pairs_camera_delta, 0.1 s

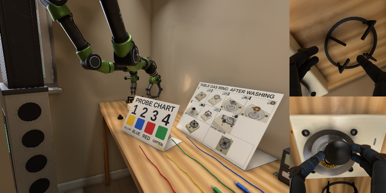R 69 -8 1158, -4 98 17, -89 4 -46, 51, tips 0 -34 145, 12 33 146, -12 34 146. L -91 -47 1383, -1 94 35, 11 -35 93, 78, tips 0 48 145, 12 -47 147, -12 -47 147. Base. Camera 359, 1 -98 -19

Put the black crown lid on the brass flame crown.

R: position x=+2 y=+4 z=+46 rotation rx=+1.0 ry=-9.2 rz=-2.0 grip=-15 thumb thumb_x=+0 thumb_y=+11 thumb_z=-2 index index_x=+0 index_y=-9 index_z=-2 middle middle_x=+0 middle_y=-9 middle_z=-2 | L: position x=-10 y=+13 z=+14 rotation rx=+1.3 ry=+14.0 rz=+2.0 grip=+1 thumb thumb_x=+0 thumb_y=+0 thumb_z=+0 index index_x=+0 index_y=+0 index_z=+0 middle middle_x=+0 middle_y=+0 middle_z=+0
